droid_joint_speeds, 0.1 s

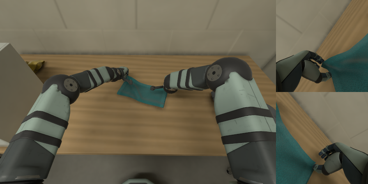R joints 111 2 22 80 30 21 5, 666 -171 46, 23 -7 -97, 95 -22 23, 31, tips 12 18 104, 17 61 105, 3 61 105, -11 62 102. L joints 98 3 34 52 13 4 -33, 733 77 52, 24 -6 -97, -94 22 -25, 39, tips 13 -17 105, 16 -66 103, 4 -72 105, -11 -62 102. Torso joints 709. Base. Head 0 50. Camera 133 0 637, 63 0 -77, 0 -100 0

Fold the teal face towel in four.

[0.18, 0.02, 0.02, 0.15, 0.05, 0.03, 0.03, 0.59, 0.000, -0.015, 0.000, 0.000, 0.018, 0.000, 0.000, 0.016, 0.000, 0.000, 0.010, 0.000, 0.20, 0.09, 0.02, 0.26, 0.00, 0.11, 0.04, 0.52, 0.000, 0.000, 0.000, 0.006, 0.011, 0.006, -0.003, 0.053, 0.005, 0.000, 0.000, 0.000, 0.000, 0.000, 0.000, 0.00, 0.00, 0.00]
